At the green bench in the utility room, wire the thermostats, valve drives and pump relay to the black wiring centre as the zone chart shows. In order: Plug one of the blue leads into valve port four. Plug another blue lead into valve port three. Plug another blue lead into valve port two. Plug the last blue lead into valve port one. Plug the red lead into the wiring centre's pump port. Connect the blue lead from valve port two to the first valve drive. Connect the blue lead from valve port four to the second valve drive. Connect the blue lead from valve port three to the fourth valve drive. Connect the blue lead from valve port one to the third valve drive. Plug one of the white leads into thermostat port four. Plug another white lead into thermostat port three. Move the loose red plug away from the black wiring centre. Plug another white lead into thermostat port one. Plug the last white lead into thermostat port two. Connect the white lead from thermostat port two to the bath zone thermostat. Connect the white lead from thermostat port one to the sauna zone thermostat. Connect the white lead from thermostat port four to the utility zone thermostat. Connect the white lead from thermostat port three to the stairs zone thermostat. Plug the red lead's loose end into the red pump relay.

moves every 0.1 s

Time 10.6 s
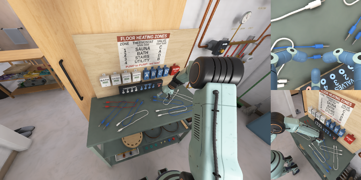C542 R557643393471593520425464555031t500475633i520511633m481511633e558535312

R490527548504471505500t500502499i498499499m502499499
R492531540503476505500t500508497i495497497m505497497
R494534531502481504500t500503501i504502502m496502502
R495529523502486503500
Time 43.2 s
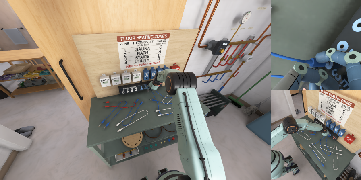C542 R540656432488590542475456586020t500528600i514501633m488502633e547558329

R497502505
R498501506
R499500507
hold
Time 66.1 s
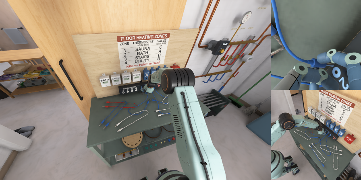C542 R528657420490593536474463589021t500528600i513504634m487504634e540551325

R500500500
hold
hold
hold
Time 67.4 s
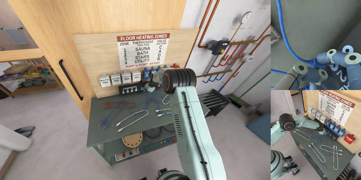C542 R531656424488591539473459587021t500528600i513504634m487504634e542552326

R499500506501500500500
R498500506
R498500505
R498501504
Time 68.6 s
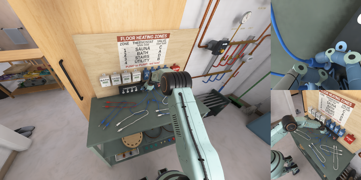C542 R529655429488591540473458587020t500528600i513500633m487500632e541557329

R498501506
R499500506
hold
hold
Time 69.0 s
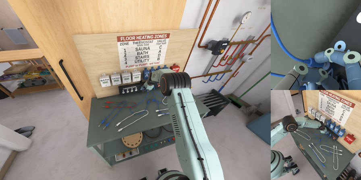C542 R529656431488591540473458587020t500528600i513499632m487499632e541558329

hold
hold
hold
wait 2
Rt500500502i508504503m492504503
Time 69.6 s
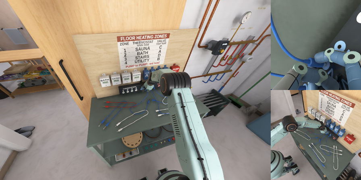C542 R529656431488591540473458587020t500528600i513499632m487499632e541558329

Rt500500503i510509506m490509506
R500501503i510514508m490514508
Rt500500498i509513506m492512506
Rt500498498i504505505m495510505
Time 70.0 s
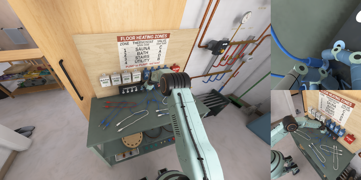C542 R529656431488591540473458587032t500528602i521508639m481506637e541558329

R500500502t500499497i502503504m495510505
Ri499500503
Rt500501500i498500503m496509504
Rt500501501i498500503m495509504
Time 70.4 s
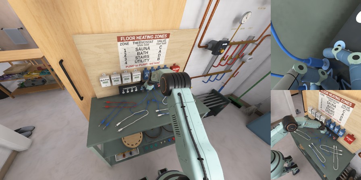C542 R529656431488591540473458587035t500527599i523510644m479509641e541558329

Rt500501502i499501502m495510504
Rt500501502i500501500m494510504
hold
Rt500500501i502501497m496502501
R501499499499499500500t500500501i505502497m494503502
R503498494498500500500i507503498m492504503
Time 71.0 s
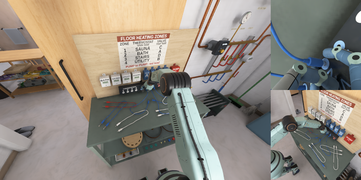C542 R529655430488591540473458587037t500528602i524511643m477510642e541558329

R504497490497500500500i503501499m492506503
R504497488497501499500i499499501m493503502
R504496488i497498501m495499500
R503497490498501500500i497499501m499495499
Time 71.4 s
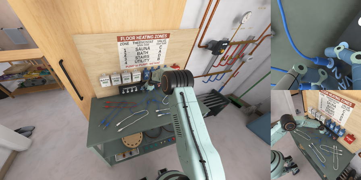C542 R530654426489592537474461588044t500528602i526512643m471515645e541554327

R502498494m504491496
Ri498500501m507496499
Ri498501502m506500501
Ri497501503m505503503
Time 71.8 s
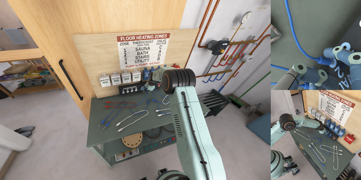C542 R531653424489593536475462589038t500529602i524512644m476509643e541552326

Ri492498502m509500502
hold
Ri492496500m508497501
Ri491495499m509495499
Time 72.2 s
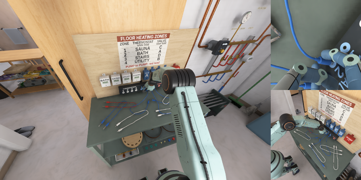C542 R531653424489593536475462589029t500529602i517510646m484509646e541552326

Ri490494498m509495498
Ri490494497m510494497
Ri489494496m511494496
Ri488495496m512495496
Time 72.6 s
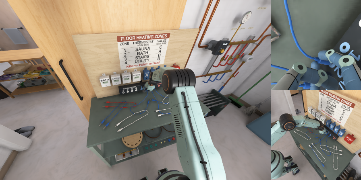C542 R531653424489593536475462589022t500529602i513506647m488505646e541552326

hold
Ri490497496m507501498
Ri494502498m505502499
hold
hold
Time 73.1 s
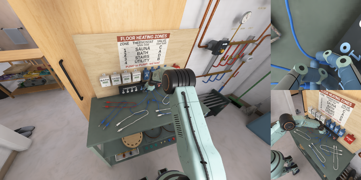C542 R531653424489593536475462589016t500528602i510503646m491503646e541552326

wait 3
Rt500499498i496501500m504500500
Ri485496492m513496492
Rt500500499
hold
Rt500500501i487498493m512498493
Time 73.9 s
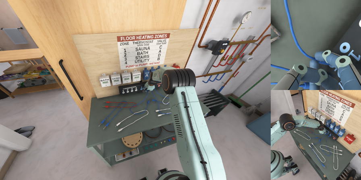C542 R531653424489593536475462589015t500528601i509501645m492501645e541552326

Rt500500502m512499494
hold
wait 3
R501500501
R501499502
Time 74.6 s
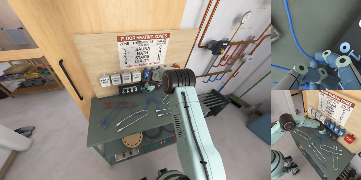C542 R531653424489593536475462589015t500528603i509501645m492501645e541552326

R500498503
R499498504
R498499505
R497500506
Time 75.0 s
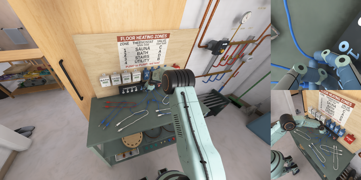C542 R530653425489593536475462589015t500528603i509498644m492498644e541553327

R497501508
R497502509
R498502510t500500497
R500501511m511506497
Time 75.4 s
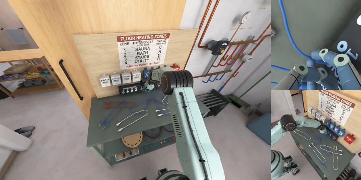C542 R530653427489593536474463589017t500528602i509493642m492493642e541555328

R500500511i488508497m510508498
R498499512i489506498m511508498
R497499513t500500501
R496499512m511508498
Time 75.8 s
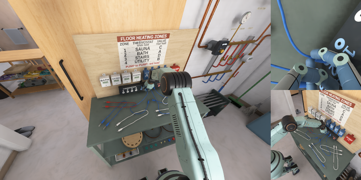C542 R530653430489593536474463589019t500528600i511491642m494492641e541558329

R495500509
R494500509
R495502511
R496503512t500500499
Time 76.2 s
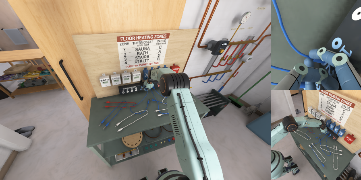C542 R529653431489593535475463589022t500528601i510488641m493488640e540560331

R498503511t500499498i491508499
R499503510t500499498
R498502509t500498498
R497501508t500500499
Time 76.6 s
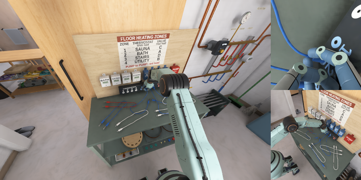C542 R529653432489593535475463589024t500527598i511486640m494486638e540560331

Rt500501501m508512501
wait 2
R498501504t500501503
R500501500t500500502
R501501496t500499498
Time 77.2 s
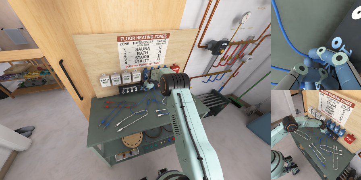C542 R529653431489593536475463589023t500528601i511488641m494488639e541559330

R501501494t500499498i489507498m509509499
R502501493i488504496m510505497
R502501492i488501495m511503496
R502501494
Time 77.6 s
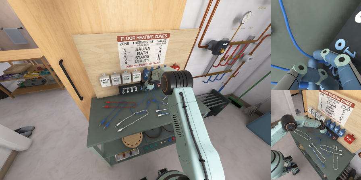C542 R530653427489592537475462589014t500527599i510498645m494498643e541555327

hold
hold
hold
Rt500501503i507504500m493504500
hold
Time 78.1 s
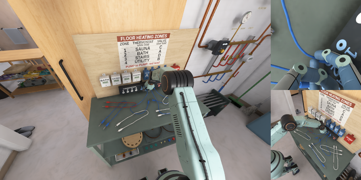C542 R530653427489592537475462589014t500527600i511500645m494500644e541555327

Rt500500499i507504500m493504500
Ri506505499m493504499
Rt500500498i507508501m491507502
Ri505508501m491508503
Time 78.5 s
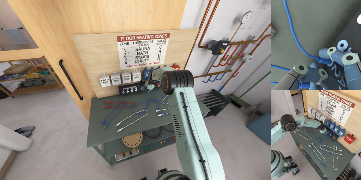C542 R530653427489593536475462589027t500528599i519506644m485506643e541555327

Rt500500501i503506502
Rt500500501
Rt500500502i500501501
hold
Rt500500502
hold
R500499500
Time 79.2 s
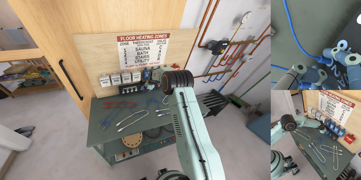C542 R530653427489593536475462589036t500528602i522512647m479512646e541555327

R500492498
R501485495500500499500i499501500
R504480488
R506481480
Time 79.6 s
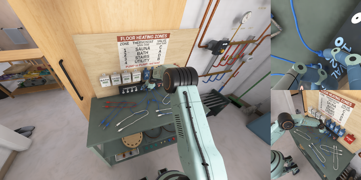C542 R531648424490593536474462589036t500528602i521512647m478512646e541550324

R509482472
R510486467
R508490471
R506494479
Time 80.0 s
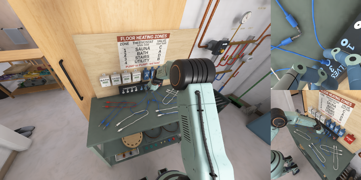C542 R535641410490592537474462589036t500528602i521513647m478512646e543537315

R503497489
hold
hold
hold
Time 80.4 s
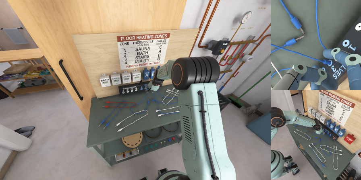C542 R535640409490593536474462589036t500528602i521513647m478512646e543535313

R495500496500495501500t500490511i498499491m502499491
R488501490500490501500t500464527i498499487m502499487
R479501483500484501500t500456527i499499488
R471502478500478501500t500463517m500501494
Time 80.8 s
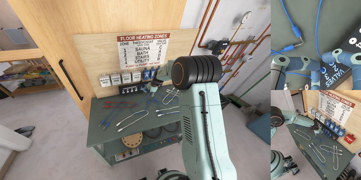C542 R528641403483592534459462583018t500492629i518511634m481510634e542534311

R465503474500473501500t500479507
R462503471501470501500t500491502
R461502471501469501500
R461502471500469501500
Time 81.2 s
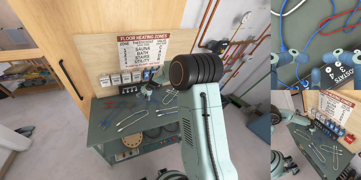C542 R514642393471592526431461561028t500478632i519511633m481511633e539531308

R460503471500469501500
R460503471500469502500
R461503471500469502500
R460503471500468501500
